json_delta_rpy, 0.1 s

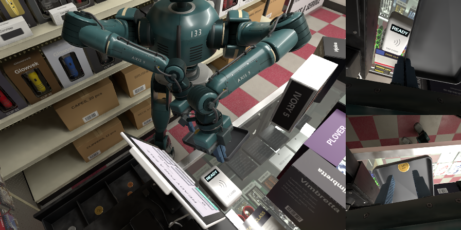R 410 85 115, 25 34 -90, -82 58 -1, 38. L 544 165 146, 24 33 -91, -82 57 -1, 2. Camera 873 86 753, -61 -10 -79, -12 99 -4

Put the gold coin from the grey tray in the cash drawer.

{"right": {"position": {"x": 1.2, "y": 1.4, "z": -8.4}}, "left": {"grip": 0.00}}
